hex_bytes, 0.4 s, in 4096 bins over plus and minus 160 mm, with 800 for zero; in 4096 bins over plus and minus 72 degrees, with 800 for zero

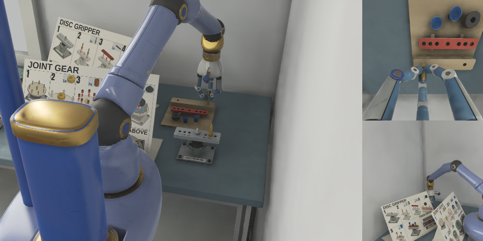R 116 798 1331, 0 100 0, -74 0 67, 2, tips 0 -8 146, 9 6 146, -8 4 146. Base. Camera 860, 1 56 83, 100 -2 0

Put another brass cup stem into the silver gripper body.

916791539800800800FFF800800800800800800800800800800800800
